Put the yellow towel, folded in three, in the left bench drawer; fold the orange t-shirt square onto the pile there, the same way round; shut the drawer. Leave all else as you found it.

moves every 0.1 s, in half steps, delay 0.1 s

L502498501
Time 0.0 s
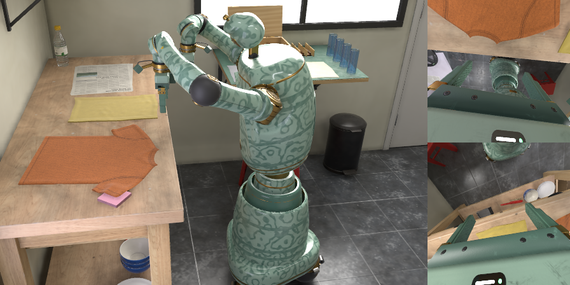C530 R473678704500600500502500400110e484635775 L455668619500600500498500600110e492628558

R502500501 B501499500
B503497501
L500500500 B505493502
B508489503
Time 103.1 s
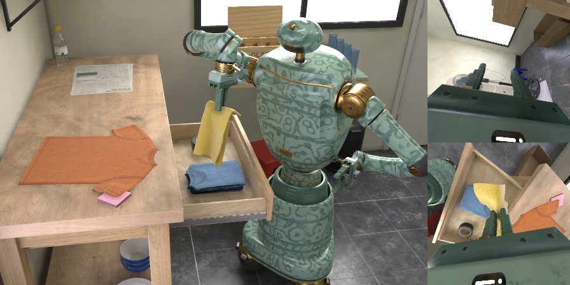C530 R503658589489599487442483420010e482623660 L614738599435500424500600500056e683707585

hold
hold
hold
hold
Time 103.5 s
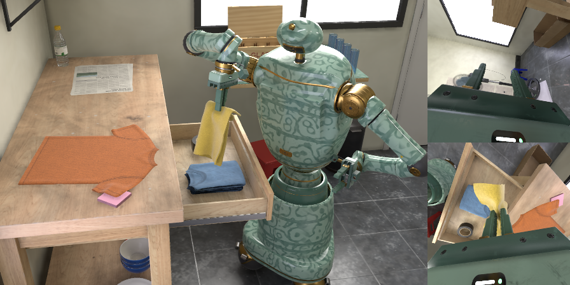C530 R503658589489599487442483420010e482623660 L614738599435500424500600500056e683707585

hold
R498500499500502500500
R496502499500504500500
R491506497500508500500
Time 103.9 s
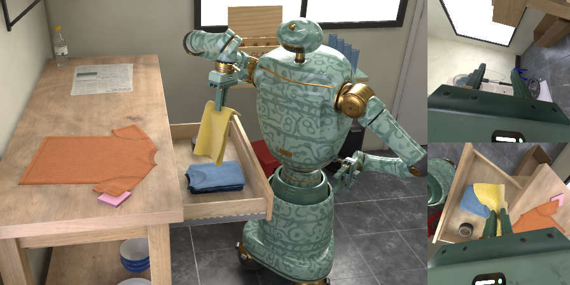C530 R503658589489598487442483421010e482623660 L614738599435500424500600500056e683707585

R487508495500514500500
R484512492501518498500
R480516491501522498500
R476518490500526500500
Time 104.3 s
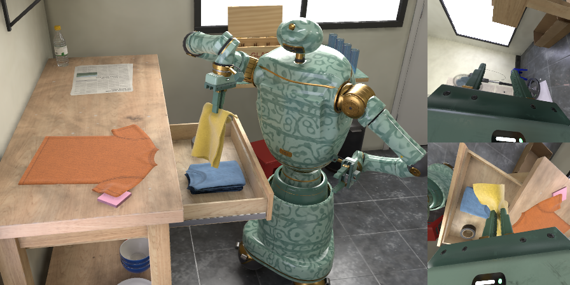C530 R500660588488599488434483426010e481624660 L614738599435500424500600500056e683707585

R472518488500530500500
R473520486501532498500
R471524486501534498500
R470526488500534500500
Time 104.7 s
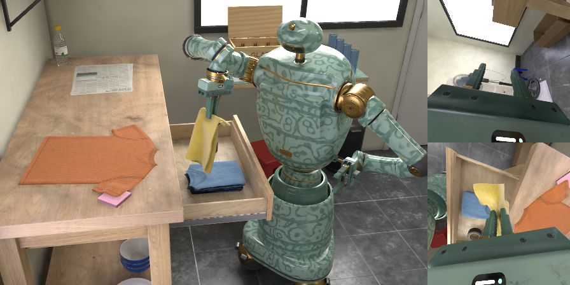C530 R495664585487599491421485441010e481627657 L614738599435500424500600500056e683707585

R470526488500532500500
R473528486499532497500
R471528486499530497500
R472530488501528498500
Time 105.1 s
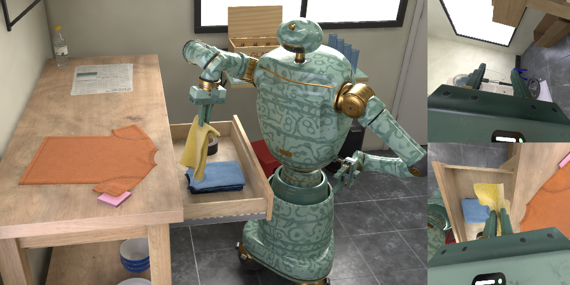C530 R489670583487599495409486461010e481630655 L614738599435500424500600500056e683707585

R475528492501526498500
R480530491501522498500
R482528492499518497500
R485528495499514497500
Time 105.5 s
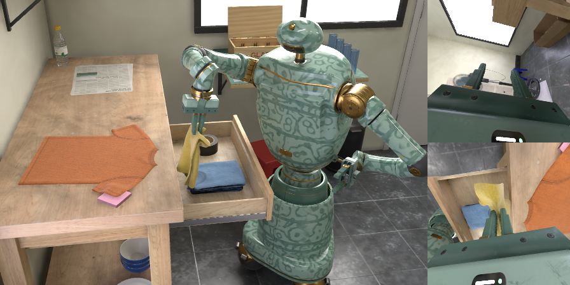C530 R483677580488599498403488477010e481634652 L614738599435500424500600500056e683707585

R488528498499510497500
R492528499501506496500
R494530498501502496500
R496532499500502494500
